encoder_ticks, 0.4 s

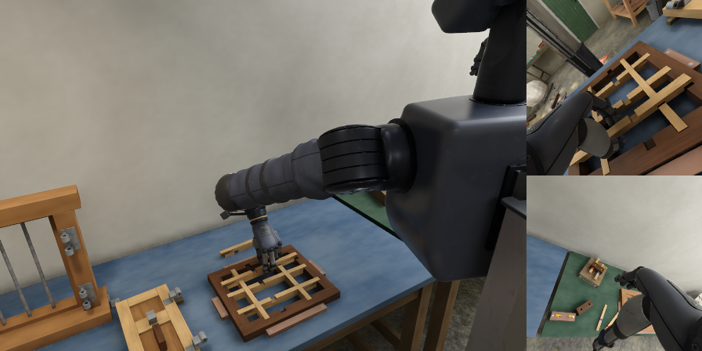R joints 120 68 -77 112 -90 97 -136, 460 -311 1486, 0 0 -100, 100 0 0, 96, tips 15 -12 123, 21 106 124, 4 106 125, -13 107 122, -28 104 102. L joints 55 39 -85 53 98 -93 -149, 449 338 929, -1 0 -100, 94 33 -1, 23, tips 15 -28 124, 24 -65 126, 6 -66 126, -10 -41 64, -22 -40 58. Torso joints 931. Base. Camera -445 432 1653, 90 -10 -41, -13 -99 -4
3416,2821,1173,3319,1026,3155,495,96,15,-12,123,21,106,124,4,106,125,-13,107,122,-28,104,102,2675,2488,1085,2655,3163,995,354,23,15,-28,124,24,-65,126,6,-66,126,-10,-41,64,-22,-40,58,931,0,0,2048

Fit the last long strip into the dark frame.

3417,2820,1173,3320,1026,3155,497,96,15,-12,123,21,106,124,4,106,125,-13,107,122,-28,104,102,2698,2390,1079,2593,3178,996,397,22,15,-28,124,24,-65,126,6,-66,126,-10,-41,66,-21,-39,60,931,0,0,2048
